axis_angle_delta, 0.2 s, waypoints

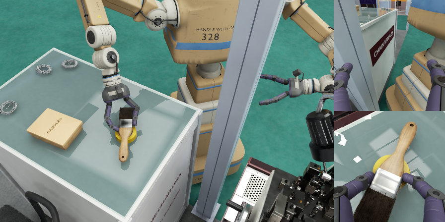R 401 -482 38, 58 8 -81, 15 -99 1, 47, tips 0 -34 145, 0 30 146. L 340 84 10, -43 -86 -28, -90 44 4, 126, tips 0 75 146, 0 -74 147. Camera 1026 -501 827, -63 17 -76, 26 97 0

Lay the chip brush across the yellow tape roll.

right position: 0.0 0.0 -0.1; gripper: 3.3; thumb: 0.0 2.4 -0.7; index: 0.0 -3.5 -1.4
left position: 0.0 0.1 0.0; rotation: -0.55 -0.80 0.23 0.1
